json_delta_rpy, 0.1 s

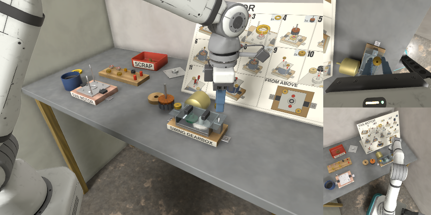R 183 -555 127, -1 0 -100, -95 30 1, 24. Base. Camera -285 -359 461, 82 -6 -56, -12 -99 -8

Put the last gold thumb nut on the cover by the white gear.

{"arm": {"position": {"x": 1.4, "y": -0.7, "z": -3.1}, "rotation": {"roll": -0.1, "pitch": 0.1, "yaw": 5.8}, "grip": 0.13}}
